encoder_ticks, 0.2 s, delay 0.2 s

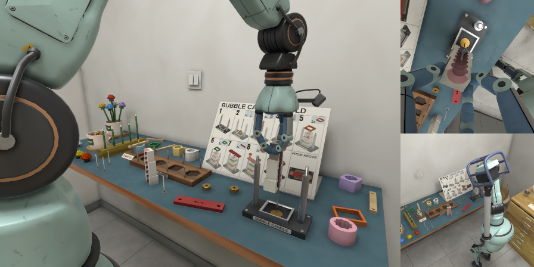R joints 33 15 110 7 48 157, 370 -237 1000, 2 0 -100, -97 23 -2, 22, tips 0 -42 146, 6 4 145, -7 4 145. Torso joints 271. Base. Camera -156 -291 1174, 87 41 -26, 42 -91 -2
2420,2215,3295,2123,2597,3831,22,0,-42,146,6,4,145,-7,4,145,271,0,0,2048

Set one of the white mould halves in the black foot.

2416,2264,3325,2132,2515,3820,8,0,-27,143,-2,-5,139,1,-6,139,271,0,0,2048
